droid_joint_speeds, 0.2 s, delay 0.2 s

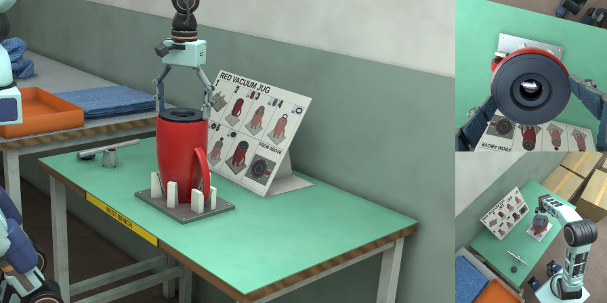R joints 34 30 12 102 -8 48 -60, 477 -206 966, 0 0 -100, -66 75 0, 118. Torso joints 386. Base. Camera -118 -1653 1391, 43 85 -32, 90 -44 5

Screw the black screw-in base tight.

[-0.39, -0.01, -0.50, 0.01, 0.33, -0.02, 1.86, 0.27, 0.000, 0.000, 0.000, 0.00]
